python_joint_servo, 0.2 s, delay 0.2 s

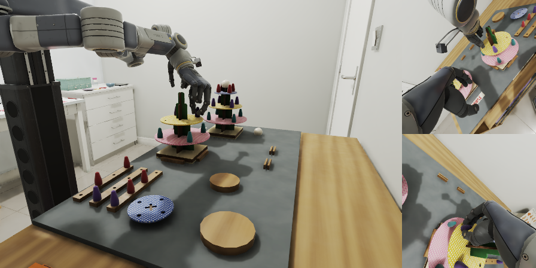R joints -22 91 -95 60 57 -98 91, 498 135 158, -4 -17 -98, 97 -25 1, 11, tips 15 33 124, 24 58 126, 6 58 125, -10 40 64, -21 39 58. L joints 107 82 -72 130 93 -72 3, 334 309 220, 0 0 -100, -94 33 0, 52, tips 15 -13 125, 23 -80 126, 6 -81 126, -10 -40 66, -21 -39 60. Torso joints 560. Base. Camera 822 -595 326, -38 88 -30, 92 39 0
right.servo_j([-0.384, 1.586, -1.662, 1.040, 0.991, -1.716, 1.592])
right.gripper.move(0.011)
right.move_thumb(0.015, 0.033, 0.124)
right.move_index(0.024, 0.058, 0.126)
right.move_middle(0.006, 0.058, 0.125)
right.move_ring(-0.010, 0.040, 0.064)
right.move_little(-0.021, 0.039, 0.058)
left.servo_j([1.863, 1.427, -1.253, 2.270, 1.625, -1.262, 0.060])
left.gripper.move(0.052)
left.move_thumb(0.015, -0.013, 0.125)
left.move_index(0.023, -0.080, 0.126)
left.move_middle(0.006, -0.081, 0.126)
left.move_ring(-0.010, -0.040, 0.066)
left.move_little(-0.021, -0.039, 0.060)
torso.move(0.560)
base.move(0.000, 0.000, 0.000)

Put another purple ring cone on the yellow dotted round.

right.gripper.move(0.016)
right.move_thumb(0.015, 0.029, 0.125)
right.move_index(0.024, 0.062, 0.126)
right.move_middle(0.006, 0.061, 0.126)
left.move_thumb(0.015, -0.014, 0.125)
left.move_index(0.023, -0.081, 0.126)
left.move_ring(-0.010, -0.040, 0.067)
